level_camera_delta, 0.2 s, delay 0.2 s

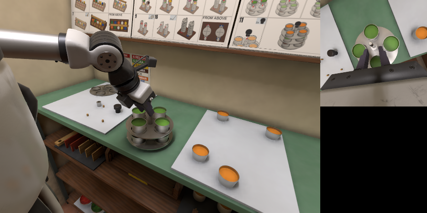R -33 245 425, 34 84 42, 78 0 -63, 29. Camera 364, 2 48 88, 100 -5 0

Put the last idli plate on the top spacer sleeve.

R443491538499492500500
